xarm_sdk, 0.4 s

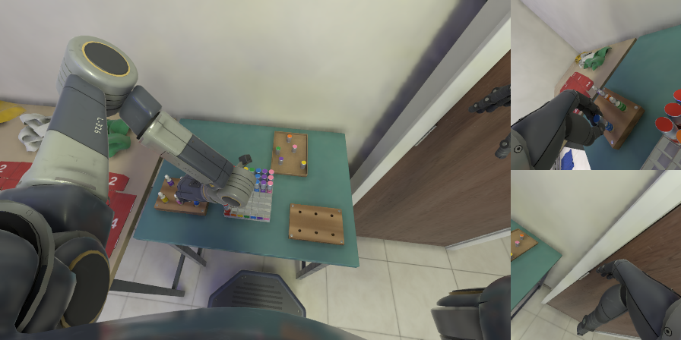R 451 -420 1211, 0 0 -100, 100 0 0, 96, tips 15 -12 123, 21 106 124, 4 106 125, -13 107 122, -28 104 102. L 349 214 945, -5 22 -97, -37 -91 -19, 6, tips 19 -37 123, 23 -63 126, 6 -53 123, -10 -42 56, -22 -42 51. Base. Head 7 59. Camera 99 7 1547, 51 6 -86, 12 -99 0
right.set_servo_cartesian([451.1, -420.3, 1210.6, -179.9, -0.1, 90.0])
right.set_gripper_position(850)
right.move_thumb(14.9, -12.0, 123.1)
right.move_index(21.1, 105.6, 124.2)
right.move_middle(3.9, 106.3, 125.3)
right.move_ring(-12.5, 106.7, 121.6)
right.move_little(-28.1, 104.4, 102.2)
left.set_servo_cartesian([348.6, 213.7, 945.3, -169.0, 7.4, -20.8])
left.set_gripper_position(51)
left.move_thumb(18.7, -37.1, 123.2)
left.move_index(23.3, -63.1, 126.0)
left.move_middle(6.2, -52.7, 122.9)
left.move_ring(-10.0, -42.5, 56.0)
left.move_little(-21.8, -41.8, 51.0)
base.move(0.0, 0.0, 0.0)
head.move(6.8, 58.9)

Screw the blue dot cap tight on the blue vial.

right.set_servo_cartesian([451.9, -420.3, 1210.3, -179.9, -0.1, 90.0])
left.set_servo_cartesian([343.3, 214.3, 946.3, -173.1, 6.0, -54.7])
left.set_gripper_position(0)
left.move_thumb(13.6, -49.7, 118.7)
left.move_index(21.2, -46.3, 120.3)
left.move_middle(6.2, -52.0, 123.5)
left.move_ring(-10.1, -43.2, 56.0)
left.move_little(-21.4, -41.8, 50.9)
base.move(0.2, 0.0, 0.0)
